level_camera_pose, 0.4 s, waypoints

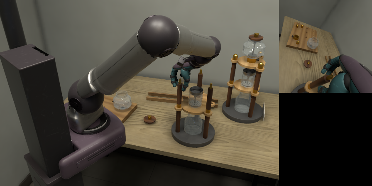R 147 586 1006, -3 100 2, -56 -3 82, 31, tips 15 24 124, 24 70 126, 6 70 125, -10 40 61, -22 41 55. Base. Camera 848, -2 52 85, 100 3 0
R537647501497600502444497582031t500500500i500500500m500500500r500500500l500500500 B500500500

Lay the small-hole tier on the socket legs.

R537633502497600501444497582031r500500503l501498504
